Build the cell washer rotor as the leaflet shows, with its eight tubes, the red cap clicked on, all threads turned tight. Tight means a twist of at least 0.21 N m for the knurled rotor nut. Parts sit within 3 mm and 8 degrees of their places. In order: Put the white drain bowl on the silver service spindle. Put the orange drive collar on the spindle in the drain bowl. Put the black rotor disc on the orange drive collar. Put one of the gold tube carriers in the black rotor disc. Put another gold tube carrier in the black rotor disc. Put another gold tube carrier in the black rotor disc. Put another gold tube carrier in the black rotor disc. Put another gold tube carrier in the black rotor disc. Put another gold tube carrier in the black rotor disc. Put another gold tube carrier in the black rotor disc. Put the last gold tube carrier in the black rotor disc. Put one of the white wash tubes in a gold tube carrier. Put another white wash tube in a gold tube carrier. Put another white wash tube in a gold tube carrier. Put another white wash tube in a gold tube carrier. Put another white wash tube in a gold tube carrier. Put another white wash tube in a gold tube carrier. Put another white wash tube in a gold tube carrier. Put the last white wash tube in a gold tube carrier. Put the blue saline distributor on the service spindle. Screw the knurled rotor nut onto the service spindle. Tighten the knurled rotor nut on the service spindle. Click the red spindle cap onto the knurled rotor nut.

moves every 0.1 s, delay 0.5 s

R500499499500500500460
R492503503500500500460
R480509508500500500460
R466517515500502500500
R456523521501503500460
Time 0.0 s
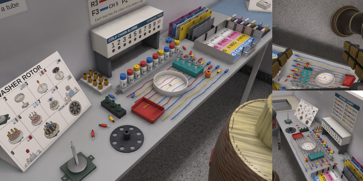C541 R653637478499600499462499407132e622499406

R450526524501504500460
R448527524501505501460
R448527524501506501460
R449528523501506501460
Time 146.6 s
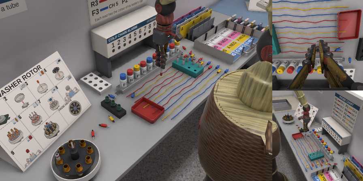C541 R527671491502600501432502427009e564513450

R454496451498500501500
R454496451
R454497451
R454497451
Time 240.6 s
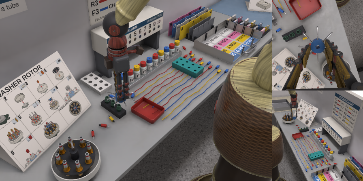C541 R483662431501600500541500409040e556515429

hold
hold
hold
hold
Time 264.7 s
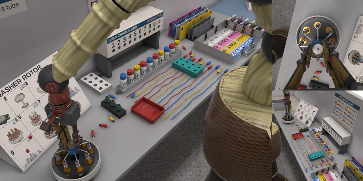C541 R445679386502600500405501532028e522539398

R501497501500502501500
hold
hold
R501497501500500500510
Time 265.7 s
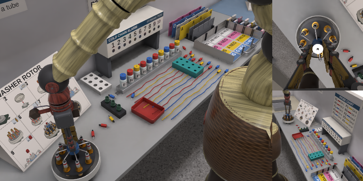C541 R445679386502600499469501595028e522539398

R502498500500478500500
R502498500500458500500
R502498500500447501500
R502498501500445501500
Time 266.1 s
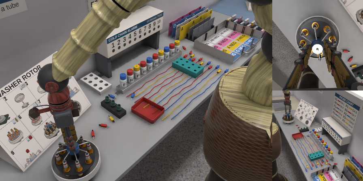C541 R444678386501600499469501595036e522539398

R501498501500446500500
R501498501500446500500
R501498500500445500500
R502498500500445500500
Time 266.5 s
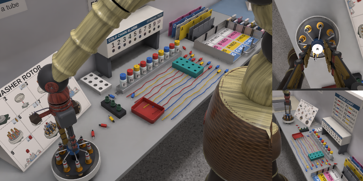C541 R444678386501600500434501575036e522539398

R502498501500445500500
R502498501500446500500
R501498501499446500500
R501498500500445500500
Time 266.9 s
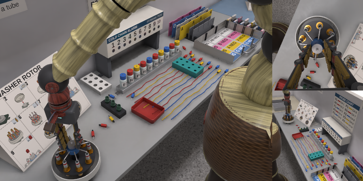C541 R444678386501600500401501517036e522539398

R502498501500445500500
R502498500500445500500
R502498501500446500500
R501498501500446500500
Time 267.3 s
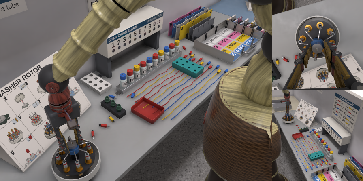C541 R444678386501600500425501434036e522538398

R501498501500445500500
R501498500500445500500
R502498500500445500500
R502498500499446500500
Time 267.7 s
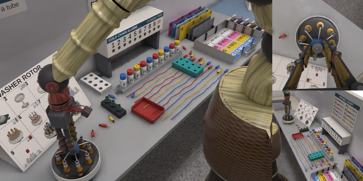C541 R444678386501600500494500400036e522538398

R502498501499446500500
R502498501500445501500
R502498501500445501500
R502498500500445500500
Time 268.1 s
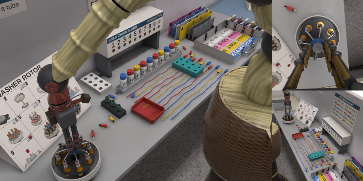C541 R444678386501600500566499425036e522539398

R501498500500446500500
R501498500500446500500
R501498501500445500500
R502498501500445500500
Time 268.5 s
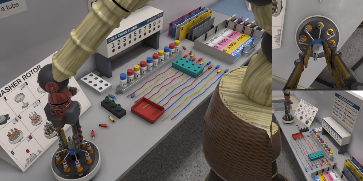C541 R444678386501600500600499494036e522538398

R502498501499445500500
R502498501499449500500
R501498501500467501500
hold
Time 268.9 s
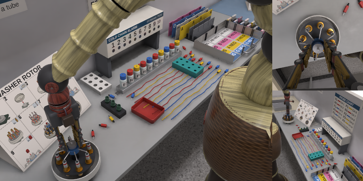C541 R444678386501600500575499566036e522539398

hold
R502498500499500500480
hold
hold
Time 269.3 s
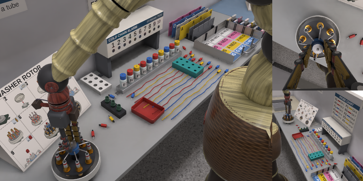C541 R444678386502600500511500599036e522539398

R501498501
hold
hold
hold
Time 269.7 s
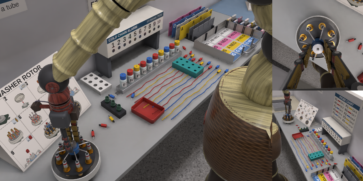C541 R444678386501600499506501600036e522538398

hold
hold
hold
hold
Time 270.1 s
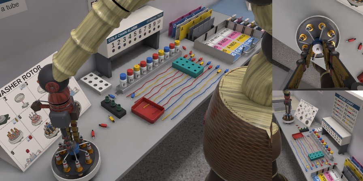C541 R444678386501600499506501600029e522538398

R501498500500524500500
R501498500500547500500
R501498500500558500500
R501498500500558500500
R501498500500558500500
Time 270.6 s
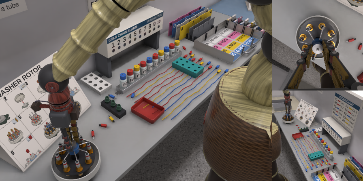C541 R444678386501600499506501600028e522538398

R501498500500559500500
R501498500500559500500
R501498500500559500500
R501498500500559500500
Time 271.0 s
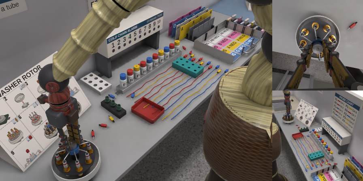C541 R444678386501600499555500583028e522538398

R501498500500559500500
R500498500500559500500
R500498500499558500500
R500498500499558500500
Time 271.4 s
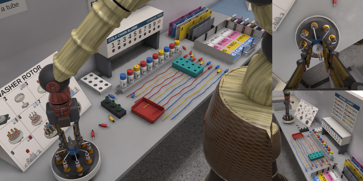C541 R445678386501600500599499515028e522538398

R500498500500559500500
R500497500500559500500
R500497500500559501500
R500497500500559501500
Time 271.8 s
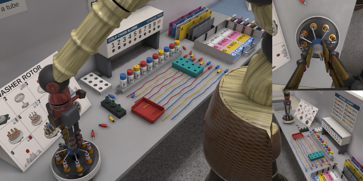C541 R445678386501600500577499437028e522538398

R500497500500559501500
R500497500500559501500
R500497500500559501500
R500497500501559500500
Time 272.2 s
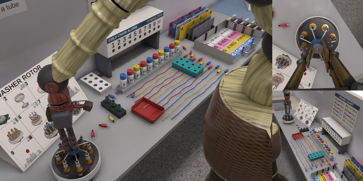C541 R445678386502600500505500400028e521539398

R500497501501558500500
R500497501500558500500
R500497501500559501500
R501497501500559501500
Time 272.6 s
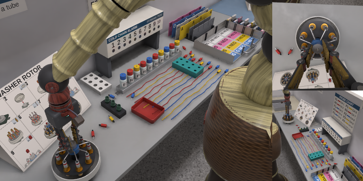C541 R445679386502600499429501429028e522538398

R501497501500559500500
R501497501500558500500
R501497501501554500500
R501497500501535500500
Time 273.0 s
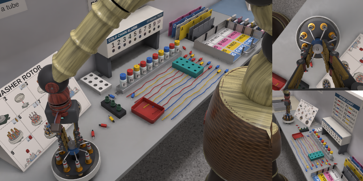C541 R445679386502600500400502504028e522539398

R501497500500514500500
hold
hold
R501497501500500501510
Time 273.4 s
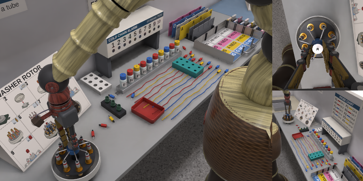C541 R444679386501600499437501578028e522538398

R501497501500500501508
hold
hold
hold
hold
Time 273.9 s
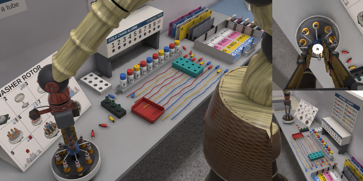C541 R444679386502600499464501593028e522538398

R502499500500496500500
R502499500500477500500
R502498500500456500500
R502498501500444500500
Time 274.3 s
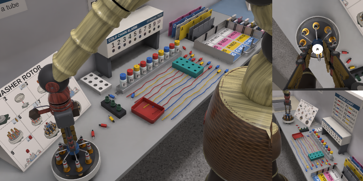C541 R444678386501600499464501593034e522538398

R502498501500442500500
R502498501500442500500
R501498500500442500500
R501498500500442500500
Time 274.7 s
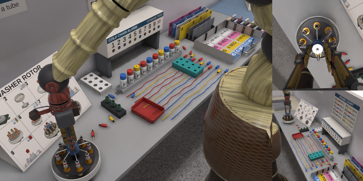C541 R444678386501600499452501588036e522538398

R502498500500442500500
R502498501499442500500
R502498501499442500500
R501498501500442500500
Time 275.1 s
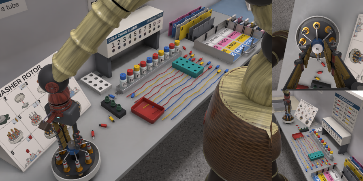C541 R444678386501600500403501526036e522538398

R501498501500442501500
R501498500500442500500
R502498501500442500500
R502498501500441500500
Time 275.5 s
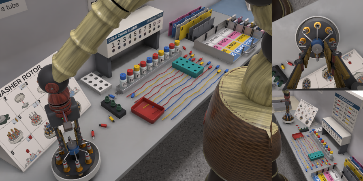C541 R444678385501600500416501446036e522538398

R502498501500442500500
R501497500500442500500
R501498500499442500500
R501498500499442500500
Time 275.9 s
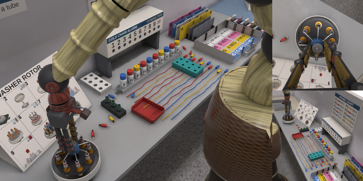C541 R444678386501600500484500401036e522538398

R502498501500442501500
R501497501500442501500
R502498501500442500500
R502499500500442500500
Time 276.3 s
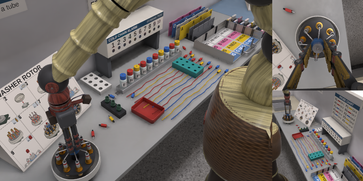C541 R444678386501600500563499422036e522538398

R501499500500442500500
R501497500499442500500
R502497501499442500500
R502498501500442501500
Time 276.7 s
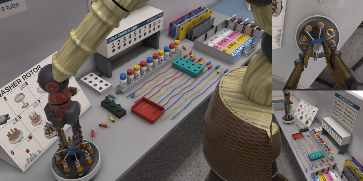C541 R444678386501600500600499494036e522538398

R502498501500446501500
R502498500500465500500
R501498501500486500500
hold
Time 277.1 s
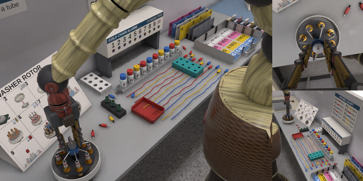C541 R444678385502600500571499570036e521538398

R501498501500500500480
hold
hold
hold
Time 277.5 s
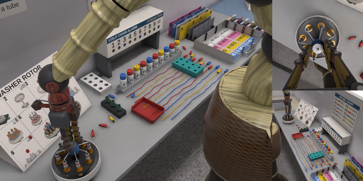C541 R444678386501600500509500600036e522538398

hold
hold
hold
hold
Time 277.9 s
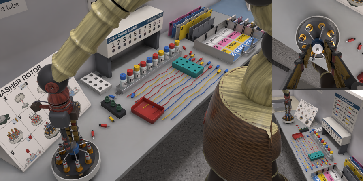C541 R444678386501600500506500600036e522538398

hold
hold
hold
hold
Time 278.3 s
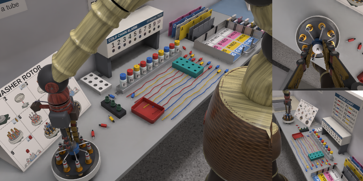C541 R444678386501600500506500600028e522538398

R502498500500524500500
R502498500500547500500
R502498500500557500500
R502498500500558500500
R502498500500558500500
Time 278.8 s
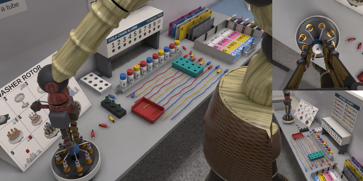C541 R444678386501600500506500600028e522538398

R501498500500558500500
R501498500500558500500
R501498499500558500500
R501498499500558500500
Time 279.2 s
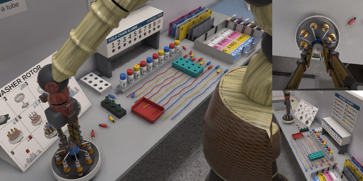C541 R444678386501600500564499577028e522538398

R501498499500559500500
R500498499500559500500
R500498499500558500500
R500498499500558501500
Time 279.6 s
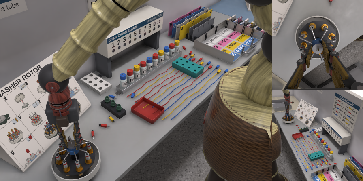C541 R445678386501600500600499504028e522538398

R500498500500558501500
R500497500500558501500
R500497500500558501500
R500497500500558501500
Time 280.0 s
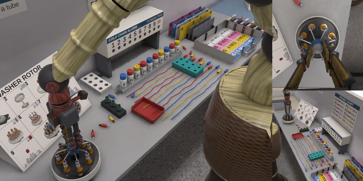C541 R445678386502600500570499429028e521538398

R500497500500558501500
R500497500500558500500
R500497500500558500500
R500497501501558500500
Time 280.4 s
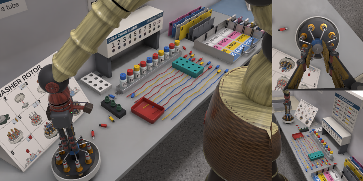C541 R445678386502600500494500400028e521538398

R500497501501558500500
R500497501501559500500
R500497501500559500500
R501497501500558500500
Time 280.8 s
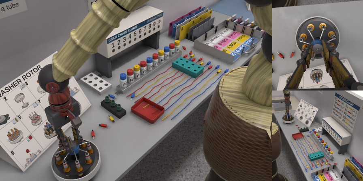C541 R445679386502600499422501437028e521538398

R501497501500558500500
R501497501501558500500
R501497501501554500500
R501497501500535500500
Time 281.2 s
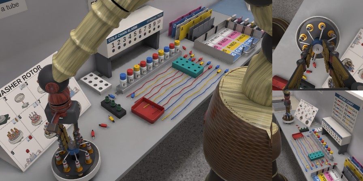C541 R445679385501600500401502516028e521538398

hold
hold
R502497501500500500500
hold
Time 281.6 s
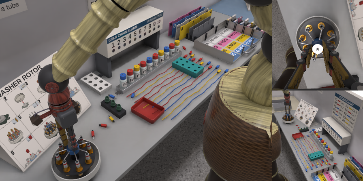C541 R444679386501600500445501584028e521538398

hold
R502497501500500500510
R502497501500500500508
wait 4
R501499500500496500500
R501499500500477501500
